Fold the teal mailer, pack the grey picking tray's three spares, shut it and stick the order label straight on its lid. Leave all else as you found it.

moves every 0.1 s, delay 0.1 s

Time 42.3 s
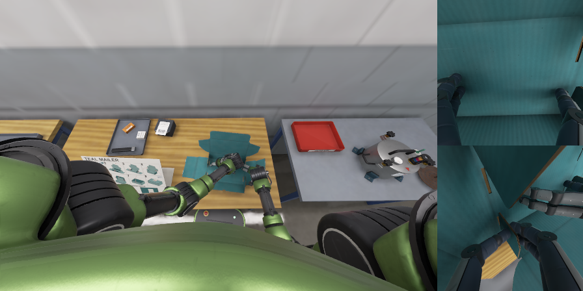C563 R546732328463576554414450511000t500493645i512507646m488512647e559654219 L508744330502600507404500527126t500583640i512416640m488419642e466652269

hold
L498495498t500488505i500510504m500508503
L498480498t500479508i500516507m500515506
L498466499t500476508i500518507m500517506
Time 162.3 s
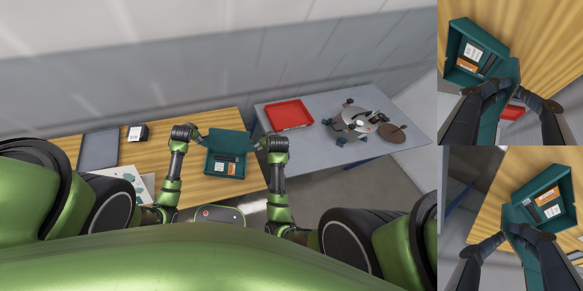C563 R555687345468591526432497427000t500491645i512504645m488512646e557656233 L477687356538591517454502589002t500511643i512495644m488489646e447656247

R491498489497523504500 L505499487496476497500
R490499491497523504500 L507500488495476497500
R490499492497523505500 L508500489495477496500m500507497
R489499492497523505500 L509499489496477496500t500493498
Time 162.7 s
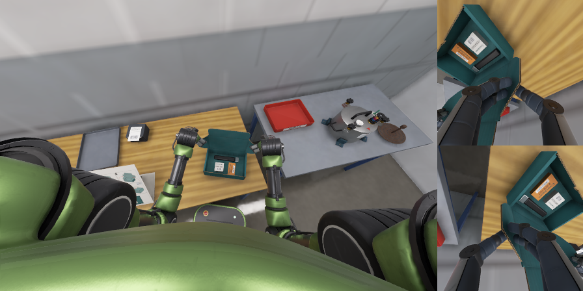C563 R553687342472591531415492448000t500491645i512504645m488511646e558656231 L478687352535591523432508573001t500511644i512495644m488491646e446656246

R488499492498523505500 L510499490496477495500i500501500
R487499493498523506500 L510499490497477495500
R487499494498523506500 L511499492497477495500t500494498
R487499496499523506500 L512500492498477495500i500502500m500506498
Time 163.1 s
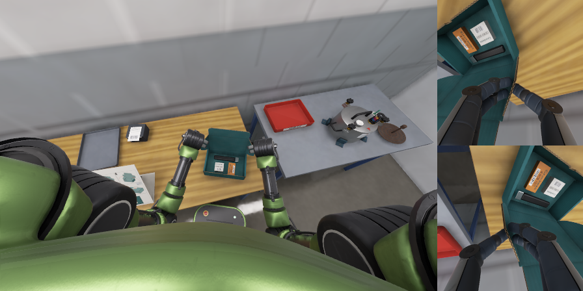C563 R549687340476590536405486472000t500491645i512505645m488510645e558656232 L480687349533590529416514552000t500510644i512494644m488492645e446656247

R486500497499523506500 L512500494498477495500i500503499
R486500498500523506500 L513500494498477494500t500493498
R487500497501522505500i500494497m500496498 L512500494500478494500
R488503492507518504500 L509503488506482494500i500504498
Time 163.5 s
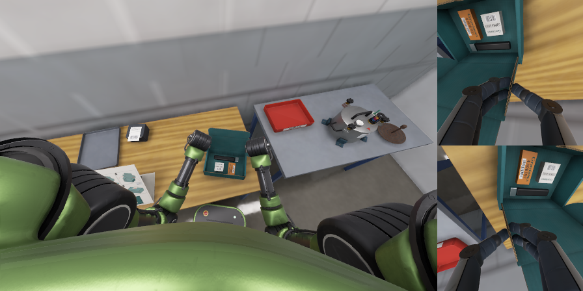C563 R545687339481589542402479498000t500491645i512505645m488509645e558656234 L484687348529589535406520528000t500510644i512494645m488493645e447656248

R490506484514513502500 L506507482513487495500
R491510477519508500500 L502511475518492495500
R493513474522505499500 L500514473521495495500i500505498
R493517473523503499500 L499518471522497495500
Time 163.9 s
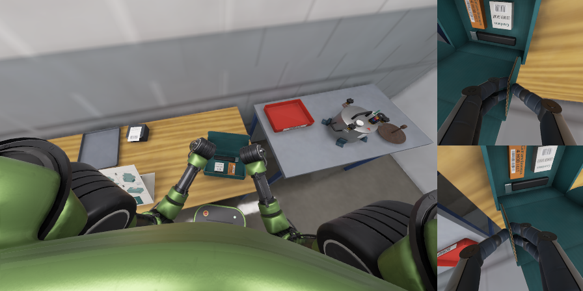C563 R543689335487581557403477510000t500491645i512506645m488509645e563655222 L485689343528581552404522516000t500509644i512493645m488493645e439654238

R494521472524502499500 L499522470523498495500
R494529470524500499500 L498530469523500495500
R495537468524499499500 L497538468523501494500
R495544470523497500500 L497545470523503494500
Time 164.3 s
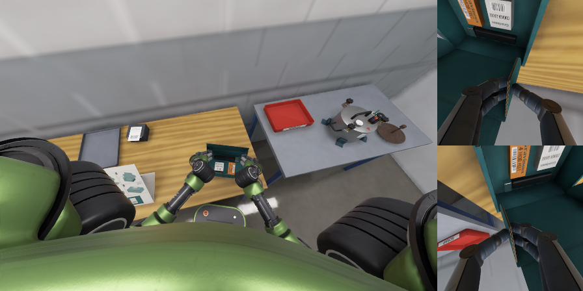C563 R541696326490563577403477507000t500491644i512506645m488509645e575650210 L485696334529563572405523519000t500509644i512493645m488493645e424650228

R496548474523497500500i500492497m500497500 L497549474523503494500
R497546482523497499500 L498548481522503495500i500507497
R498539488522498499500 L499541487521503496500
R498525493516498499500i500490496m500497499 L500527493515502497500
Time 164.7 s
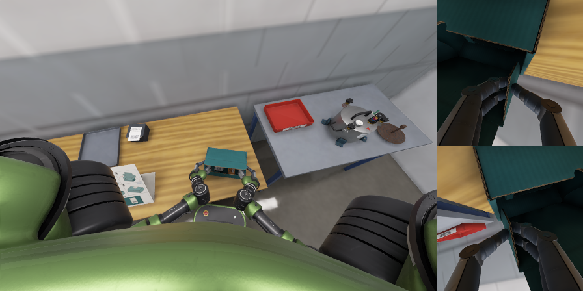C563 R540711319489540591403478498000t500492644i512507646m488509646e583649212 L484710326534539585406522527000t500509644i512493645m488493645e416648231

R499512497
hold
L501502499
hold
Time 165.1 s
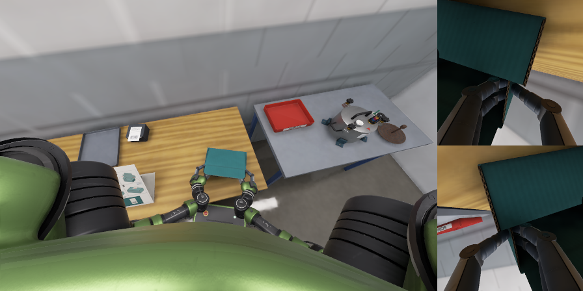C563 R540715317488530595402479494000t500492644i512506646m488509646e583649214 L483715325536529588407521531000t500509644i512493645m488493645e417649233

R499499500
Rt500505498i500493496m500498499 Lt500495498i500505497m500503499
Rt500502500i500497499m500499500 Lt500498499i500502499m500501500
Rt500499500i500501500m500501500 Lt500501500i500499500m500499500
Rt500498500i500502500m500502500 Lt500502500i500498500m500498500
Rt500497500i500504500m500504500 Lt500503500i500496500m500496500
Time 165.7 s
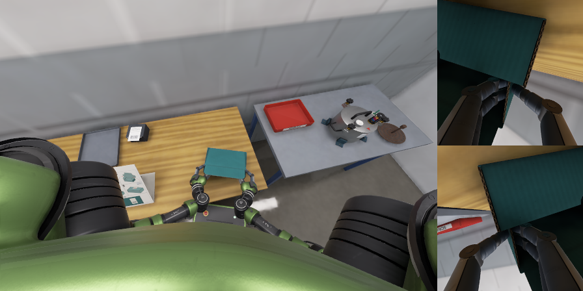C563 R540715317488530595402479494002t500489645i512507647m488509646e583649214 L484715325536530588407521531002t500511644i512492645m488492645e417649234

Rt500496500i500505500m500505500 Lt500504500i500495500m500495500
Rt500489500i500513500m500510501 Lt500510501i500490501m500490501
Rt500488500 Lt500511501i500490501m500491501
Rt500489500 L500500500t500510500m500493501
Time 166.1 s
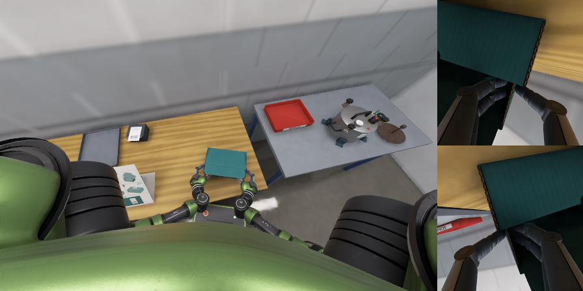C563 R539715317488530595402479494021t500480645i512517646m488518646e583649214 L484715325536530588407521531020t500520645i512483646m488483646e417649233

Rt500497500m500503500 Lt500506500m500496501
Rt500501500 Lt500501500
Rt500503500 Lt500497500
Lm500499500
hold
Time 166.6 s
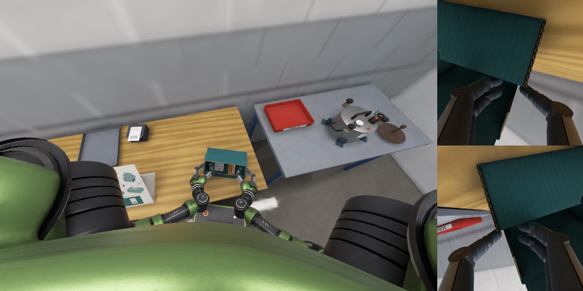C563 R540715317488530595402479494026t500478645i512521646m488521646e583649214 L484715325536530588407521531026t500523645i512480646m488479647e417649233

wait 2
R501499497 L499499497
R502494482 L493494483
R504489467 L487489469
R505488462 L485488464
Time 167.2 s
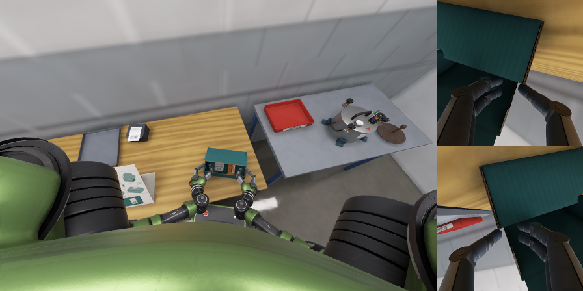C563 R540713312488530595402479494026t500478645i512521646m488521646e588648214 L482714320536530588407521531026t500522645i512480646m488479647e412647234

R505489467 L487489470
R503493480 L492493482
R502497490
L499499497
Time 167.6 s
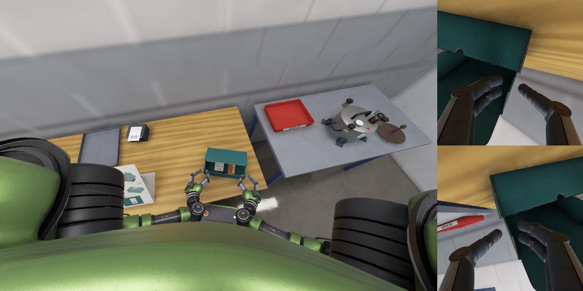C563 R541711304488530595402479494026t500478645i512521646m488521646e597645219 L479711313536530588407521531026t500522645i512480646m488479647e404644241

R502500499499501500500t500495500i500505500m500505500 L498500499499500500500
R511499500494504503500t500493500i500506500m500507500 L490500502494497498500
R521499500488507506500t500496500i500504500m500504500 L480499505487493497500
R529498501484509509500t500491500i500510500m500510500 L473497507483490496500
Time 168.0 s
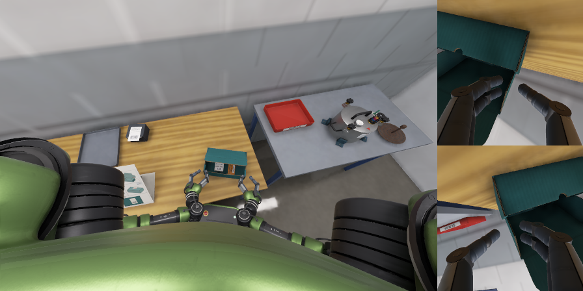C563 R544711304491535593403476499036t500473645i512526647m488526646e597644214 L476711313534535587407524527026t500522645i512480646m488479647e403643236

R533497501482510510500t500496500i500505500m500504500 L470496507481489495500
R534495503481510511500t500489500i500511500m500512500 L471495507481489494500
R532494506480508511500t500496500i500503500m500504500 L473493506481488494500
R529493513480505510500t500490500i500510500m500511500 L478491505483488493500
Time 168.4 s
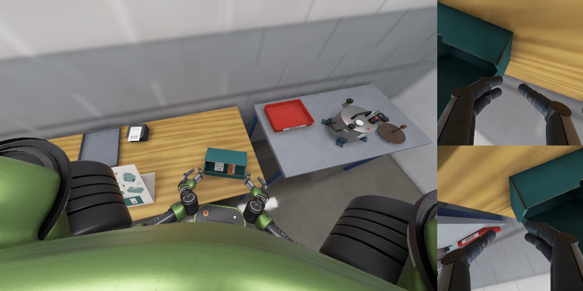C563 R555710305495554584407466516054t500464645i512535647m488535647e586641195 L466710316526552581406534508026t500522645i512480646m488479647e409640218

R526491520481501510500t500498500i500502500m500502500 L482489503485487493500t500499500
R522488528483495509500t500491500i500509500m500509500 L487486500487486491500
R518486535484490509500t500493500i500508500m500507500 L493482496488484490500
R513485540485486509500t500493500 L499478492490482489500
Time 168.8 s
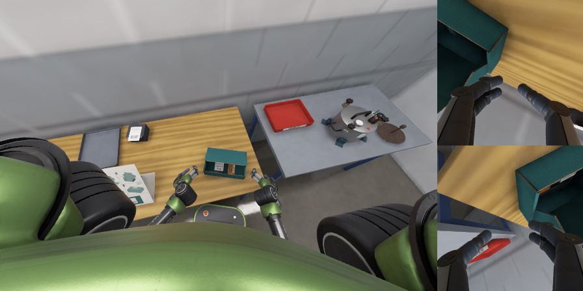C563 R563708312486569571411460522069t500456645i512542647m488542647e561644193 L461706316519563576410542487025t500521645i512480646m488479647e417640210

R508484542486483509500 L505475489491481489500i500501500m500501499
R503485541487481508500 L510473487492481489500t500498499m500503499
R500485539487480508500 L515472486493481489500t500500501i500500501m500501500
R497486537487480508500 L520471486494481489500t500499500i500501500m500501500
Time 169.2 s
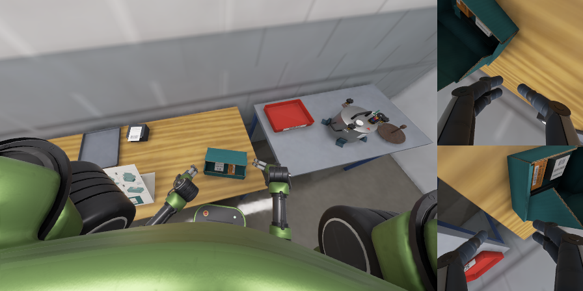C563 R564703326466577554412453511075t500453645i512546647m488545647e554652212 L463697311511568572422551464023t500520645i512480646m488481646e414641213

R494486535487480508500 L524470487494481488500t500501500
R492487532487480508500 L529470489494482487500t500499500i500501500
R490488530486481508500 L533470492495483485500
R489488528486481508500 L536471494497486483500
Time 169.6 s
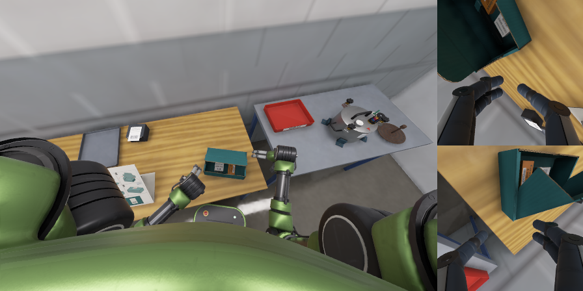C563 R561699336449579532416446499075t500453645i512546647m488545647e557656234 L472687307506572570440558445023t500520645i512481647m488481646e414645222

R487488526486481508500 L537473496498488481500
R485489525487481508500 L538475497499489480500
R482490524487481507500 L539476498499490479500
R478492524487481507500 L540476499498490479500
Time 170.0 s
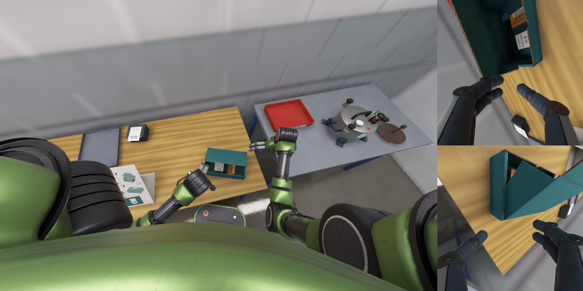C563 R556695344437577507422438490075t500453645i512546647m488545647e561654255 L484679306512571569462568437022t500520645i512481647m488481646e417648228

R472494523487481507500 L541476500496489479500
R462501521488483507500 L541477501495489480500
R450508518490486506500 L541477501494489480500
R441516513493491504500 L540478501494489480500
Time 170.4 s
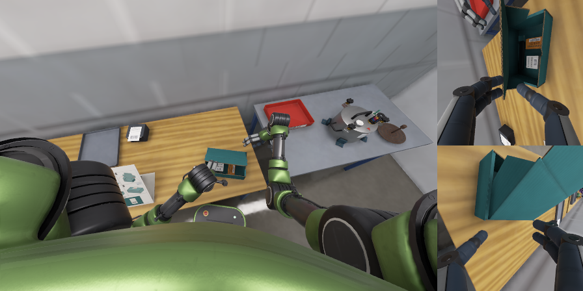C563 R544695351432571483430430485075t500453645i512546647m488545647e561649272 L498671307519571568487570430022t500520645i512481647m488481646e424651234

R437521508 L539478500493490480500
R450519503 L529483499495492484500
R470511500 L517490499
L507496499
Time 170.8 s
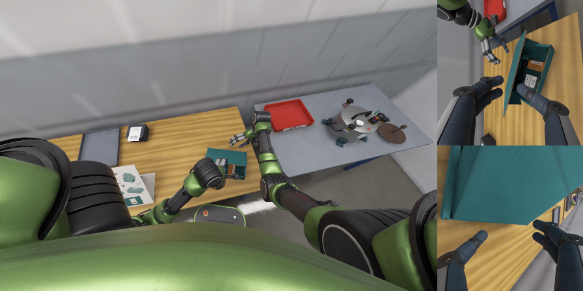C563 R527701353432570478432428484075t500453645i512546647m488545647e556647276 L509665307526571566507566426022t500520645i512481647m488481646e431653238

hold
hold
hold
R498517501500497500500 L502511505500500505500
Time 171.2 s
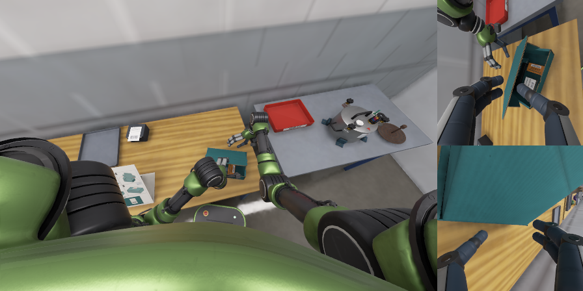C563 R526702354431570478432428484075t500453645i512546647m488545647e556647277 L509665307526571566508566426022t500520645i512481647m488481646e431653239

R496531501501494499500 L504523511501500510500t500498500i500502500m500502500
R494534497501493498500 L505532518502500514500t500497499i500503499
R495525493501494497500 L505533522503500516500t500498500i500503500m500502500
R497512493501496497500 L504528521503500515500t500497499i500503499
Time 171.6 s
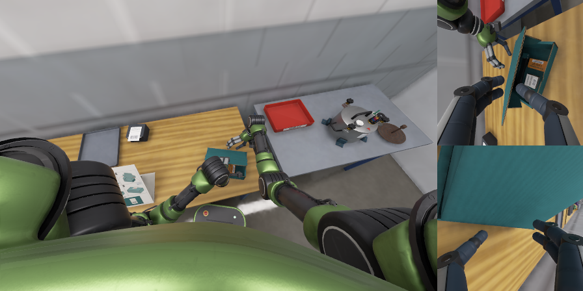C563 R525711353434571474432429479075t500453645i512546647m488545647e555646278 L511674312517572567499568427018t500518645i512483646m488483646e436655242

R498505494 L503522517503500513500t500492497i500506498m500505498
L502513510504500508500t500499500i500501500m500501500
L500506505505500503500t500495499i500504499m500505499
R500499499 L500502501507500500500t500501502i500500501m500500501
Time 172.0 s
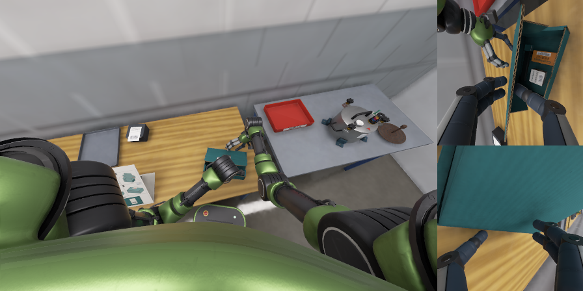C563 R524713352436572473432431478075t500453645i512546647m488545647e554646278 L511680317509571570491571430011t500514644i512486646m488485646e439655245

L499500500508500499500t500498501i500503501m500503501
L500499499508500499500t500498501m500502501
L500499499508500499500t500497501i500504501m500504501
Lt500496500i500505500m500505500
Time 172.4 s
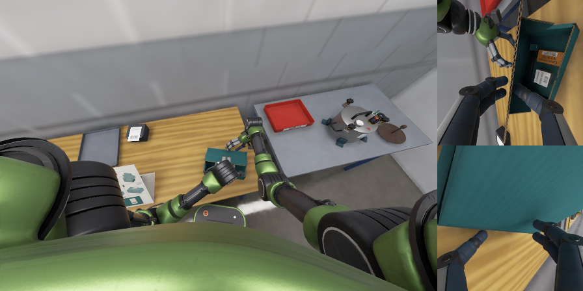C563 R524712352436572473431431478075t500453645i512546647m488545647e554646278 L511680317509564576492577436006t500511645i512489647m488488647e436655244

Lt500496500i500505500m500505500
Lt500495500i500506500m500506500
Lt500498499i500502499m500501499
Lt500490495i500508496m500507496
Lt500482490i500514492m500514493
Lt500479487i500518490m500517491
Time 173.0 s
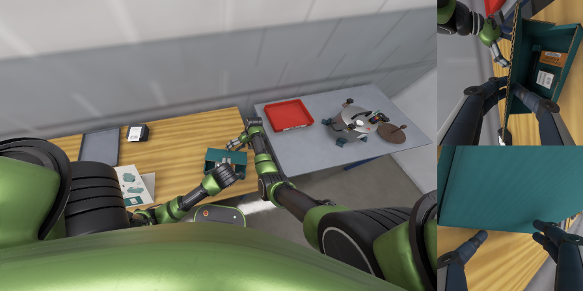C563 R524712352436572473431431478075t500453645i512546647m488545647e554646278 L511680317510562578492578438000t500508645i512493647m488492646e435655244

L500499499502500500500t500480488i500517491
L499500498509500499500i500517491
R500500498500499499500 L499502497516500498500
L499504497522500497500
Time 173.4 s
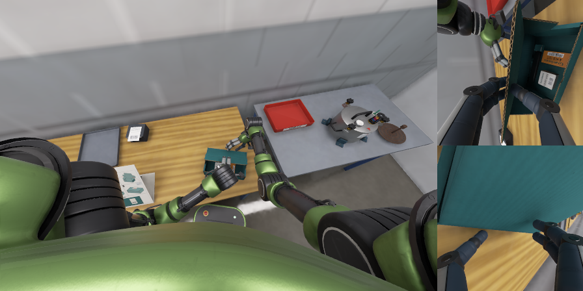C563 R524713352436572473431431478075t500453645i512546647m488545647e554646278 L511680317510556582493583444000t500507644i512493646m488493646e432654243

R499500499501499499500 L499504497524500497500
L499505497525500497500
L500506497525500497500
R500499499500499499500 L500508496526500497500
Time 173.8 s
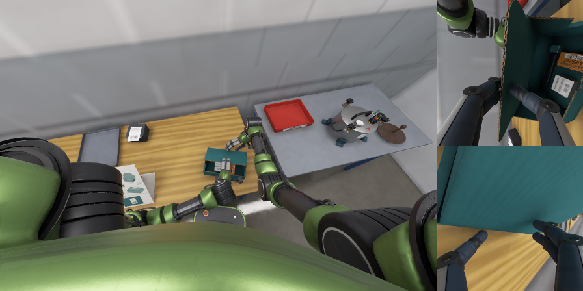C563 R524713352437573473431431477075t500453645i512546647m488545647e554646278 L511681317511531595496595469000t500506643i512492646m488491646e424652243

L500509495526501497500t500483491i500520490m500519491
L500510495526501497500
L500510495525500497500
L500511495525500497500
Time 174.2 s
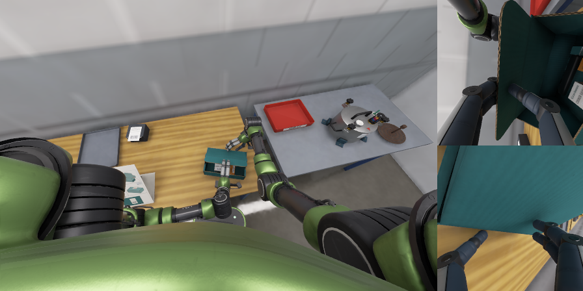C563 R525713352438573472431432476075t500453645i512546647m488545647e554646278 L511683316512502599500600498000t500505643i512491647m488490647e421652246

L500512495525500497500
L500512495526501497500t500484492i500522488m500521489
L500513495525501497500
L500514496523501497500
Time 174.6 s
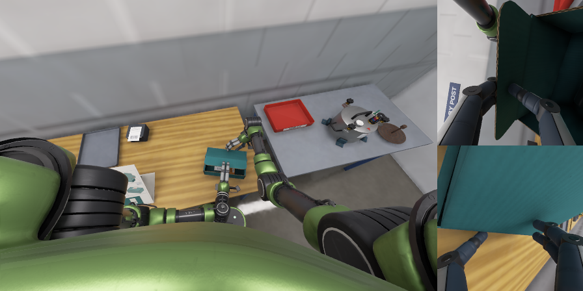C563 R524713352438573472431432476075t500453645i512546647m488545647e554646278 L511687315511473596503596527000t500505643i512491647m488490647e424653249

L500516497519500498500
L500517499513500499500
R500500499 L500517501507500499500t500485493i500523488m500522489
L501518503
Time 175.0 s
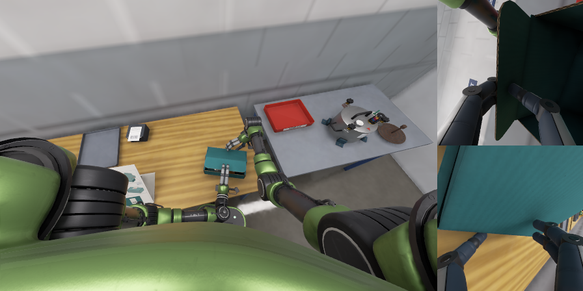C563 R525712352438573473431432476077t500451645i512546647m488545647e554646278 L511692314511457590505590543000t500505643i512491647m488490647e431654250

Rt500502500 L501518505
R499501497t500503500 L501519507
Rt500504501 L502517509
Rt500505501 L502517511
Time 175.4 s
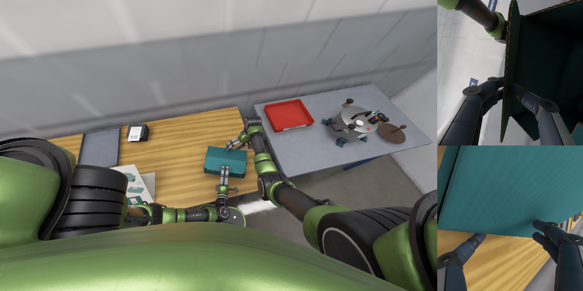C563 R525712353438574473430433475078t500450645i512546647m488545647e554646279 L511697315511456589506590544000t500506644i512492646m488492646e435655250

L502515512
Rt500505500 L501510509
Rt500505500 Lt500482491i500521490m500518491
Rt500506500
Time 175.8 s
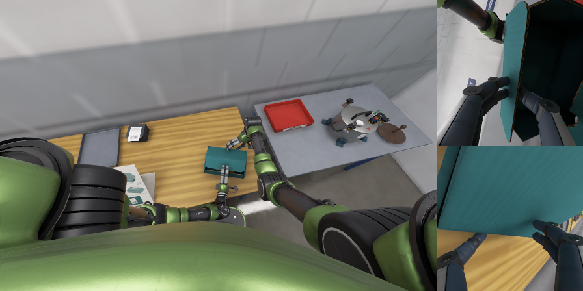C563 R525712353438574473430433475077t500451645i512546647m488545647e554646278 L511701318511455589506589544000t500508645i512492646m488493646e439655249

hold
hold
R499501497499500500500t500506500 L500503502497500501500t500490495i500510495m500509496
R499501498499500499500 L500504503494500501500t500499500i500501500m500501500
R499501499500499499500t500506500 L500505504493501501500t500501500i500499500m500499500
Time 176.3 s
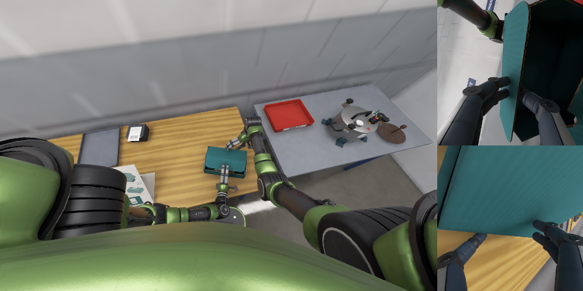C563 R525712353438574473430433475076t500452645i512546647m488545647e554646278 L511701318511456589506590543000t500509645i512492646m488492646e438655249

R499501499500499499500 L500505504492501501500
R500500500500499499500t500506501 L499505504492501502500t500501499i500500499m500500499
R500500500500499499500 L499505504491501501500t500500499i500502499m500502499
R500500500500498499500 L499506503489501502500t500509499i500495499m500495499
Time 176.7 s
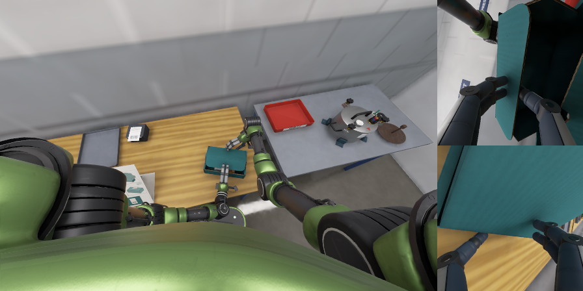C563 R525713353440575472430434474074t500454646i512546647m488545647e554646279 L511703319513464592505593536007t500511646i512487647m488487647e435655249

R499501499500498499500t500504500 L499506501486500502500t500507500i500498499m500498499
R499501498501498499500t500503500 L499506498484500502500t500510500i500495499m500495499
R499500498501497499500t500502500 L499505497483500502500t500507500i500497499m500496499
R499500497t500501500 L500505496483500502500t500504500m500497499
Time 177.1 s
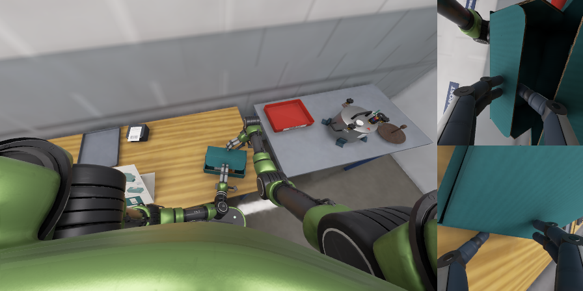C563 R525713353442576472429435471073t500456646i512546647m488545647e553646279 L511705319514478596504597522024t500520645i512478647m488479647e431654248

R499501497501497500500 L499504497483500503500i500500498
R500501497501497499500t500500499 L499504497483500503500
R500502497501497499500t500499499 L499505496482500503500t500499500i500502499m500500499
R500502497501497499500 L499505496482500503500t500495498i500505499m500504499
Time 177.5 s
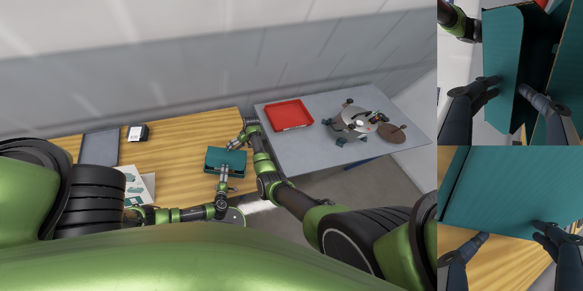C563 R525713353443577471430436469073t500455645i512546647m488545647e553646279 L511707318515496599501600504031t500522645i512475646m488474646e427653247

R500502497501497499500t500499500 L500505496482500502500i500506499m500506499
R500502497502497499500t500499500 L500505496482500502500t500495498i500507499m500507499
R500501497502497499500t500498500 L500505496482500503500
R500502497502496499500 L500506495483500503500t500499500i500504500m500503500
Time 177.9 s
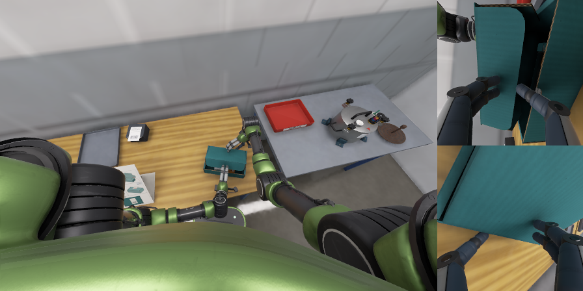C563 R525714352445578470430437465074t500455645i512546647m488545647e553646278 L511710317514515598498599485023t500517643i512477645m488478645e425653245

R500502497502496498500t500498501 L500507495484500502500t500506502i500499501m500498501
R500502497502496498500 L500508495485500502500t500509502i500496501m500495501
R500502497503496498500i500499500 L500508496485500502500t500510501i500495501m500494501
R500503497 L500509496487500502500t500506501i500495501m500494501
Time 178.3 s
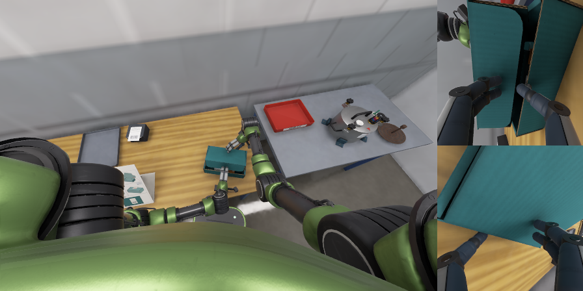C563 R525714352448579469431439461076t500452646i512547647m488545647e552647277 L510712315514532594495595468029t500523645i512477646m488477646e425653244

R500503496503497499500 L501510495489500501500t500505500i500494501m500493501
R500503496503497498500i500498500 L501511495491500501500i500494502m500493501
R500503496504496498500 L501511495492500501500t500504501i500494502m500493501
R500503497504496498500i500497500 L501510495493500501500t500502500
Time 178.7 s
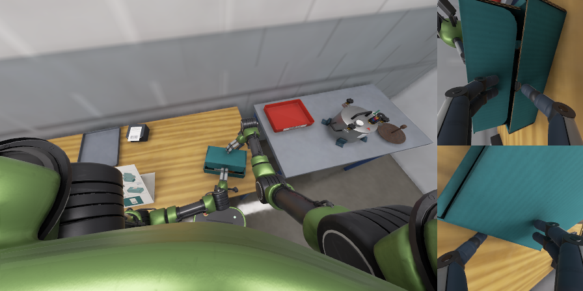C563 R525715351450581470431442456077t500452646i512547646m488545647e552648275 L510716313513543589494590457040t500529645i512472646m488472646e426653243

R500504497504497498500 L500510494494500500500t500502500i500495501m500495500
R500504496504497498500t500501499 L500510493495500500500m500496500
R501504496504497498500i500496500 L500510493496500500500
L500507495
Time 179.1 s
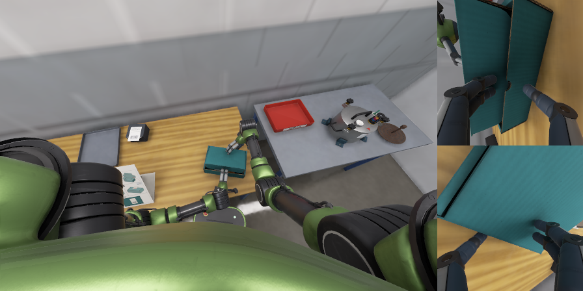C563 R525716351452583472432445452077t500453646i512548646m488545647e552648273 L510720311512548587493588452045t500531645i512469647m488468647e426653243

Ri500495501 L501503497498500500500m500499500
R500501498501499499500i500494501 Li500498500
Rt500500501 Lm500500501
Lm500501500
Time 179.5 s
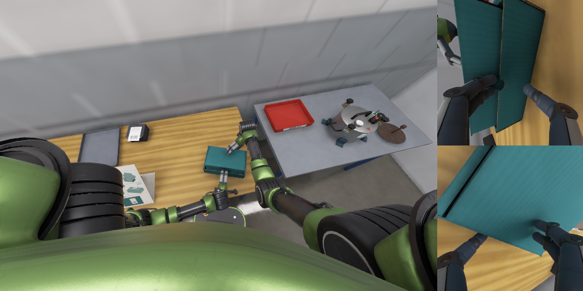C563 R525716351454584472432446450076t500453645i512548646m488545647e552649273 L510721310512550586493587451046t500531645i512469647m488468646e426653244

Rt500500501i500494501 L501499500i500498500
R500502498501500499500i500494500 L500496495498501500500t500502500i500496500m500499500
R500503498502499497500 L497490485496501500500
R500505498503499496500i500493500 L497483486492502501500t500505500i500492500m500494500
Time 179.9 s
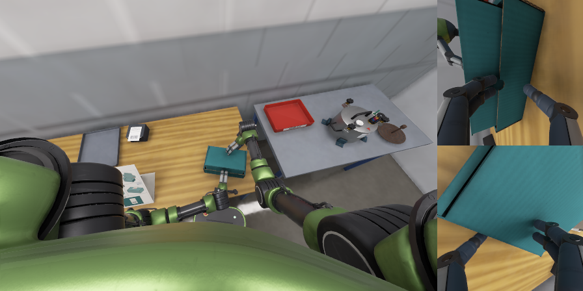C563 R525716351454584472432447450076t500453646i512547647m488545647e552649272 L509721309512550586493586450046t500532645i512468646m488469646e425653243

R500506498504499495500 L498478498488502502500i500497500m500496500
R499506498504499495500 L501483513486502502500t500505500i500497500m500496500
R500506499504499495500t500500499i500491500 L503496524486501502500i500499500
R500505499 L504512523490501501500
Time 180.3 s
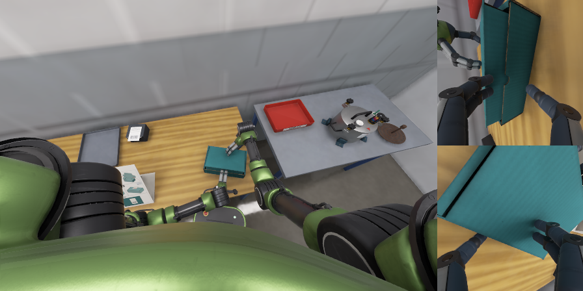C563 R525718351458587475430451447076t500453646i512547646m488545647e551649271 L509716309513561578490579439055t500537645i512465646m488465646e427653241

L504523517494500501500m500496501
R499505496501500499500i500496501 L503524510i500493501m500493501
R499504495t500506501i500502501 L503517505i500491502m500492501
Rt500508501i500505500 Li500489502m500490501
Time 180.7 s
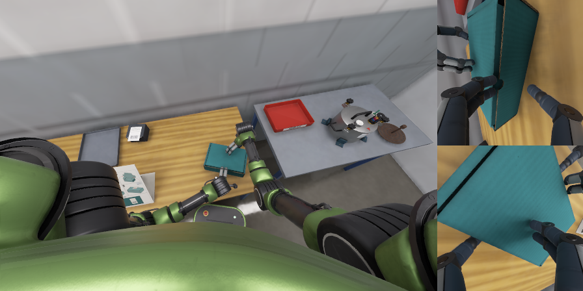C563 R525718352461589477429455445079t500446644i512540647m488545647e551649270 L509722313512567573489574434052t500538645i512470645m488469645e432654241

Rt500511501i500505500 Li500489503m500490502
Rt500512501 Li500489503m500491502
Rt500514502i500502500 Li500489503m500491502
Rt500515502 Li500489503m500491502
